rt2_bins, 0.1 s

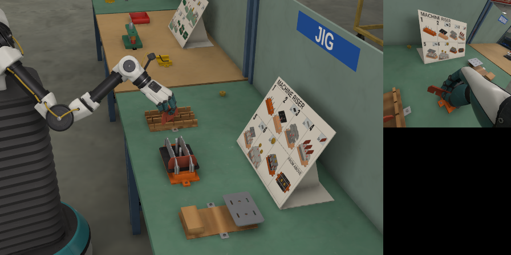R 557 -454 151, 33 9 -94, 48 -88 8, 0, tips 15 39 124, 24 53 125, 7 54 125, -10 43 55, -22 42 51. Base. Camera -19 -1881 960, 37 79 -50, 91 -42 1

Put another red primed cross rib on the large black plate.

0 126 117 128 128 126 115 255 128 128 128 128 128 128 128 128 128 128 128 128 128 128 128 128 128 128
